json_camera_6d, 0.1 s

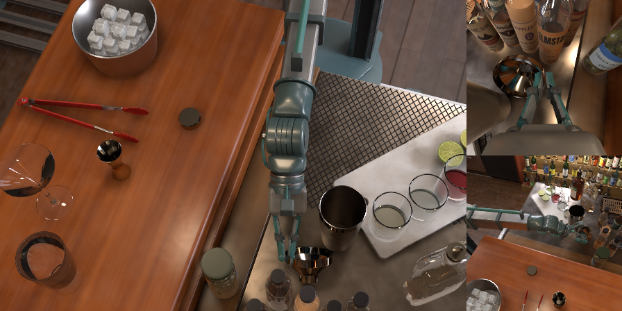R 103 186 1288, 1 97 23, -100 0 4, 5. Base. Camera 1296, -8 -43 -90
{"arm": {"position": [0.103, 0.186, 1.288], "rotation": [-0.038, 0.233, -0.972, -0.999, 0.002, 0.040], "gripper": 0.005}, "base": [0.000, 0.000, 0.000]}

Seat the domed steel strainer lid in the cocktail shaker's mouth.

{"arm": {"position": [0.095, 0.183, 1.285], "rotation": [-0.037, 0.233, -0.972, -0.999, 0.002, 0.039], "gripper": 0.000}, "base": [0.000, 0.000, 0.000]}
